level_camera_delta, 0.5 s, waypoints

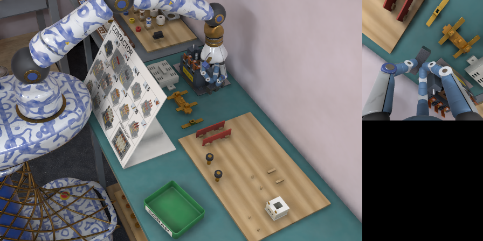R 162 1037 1177, 8 99 -13, -62 15 77, 7, tips 0 -21 146, 5 4 146, -6 4 146. Base. Camera 2006, 3 73 68, 100 -4 0

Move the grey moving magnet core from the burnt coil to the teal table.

R506571475498527497499t500517492i481488486m518489487 B500500500
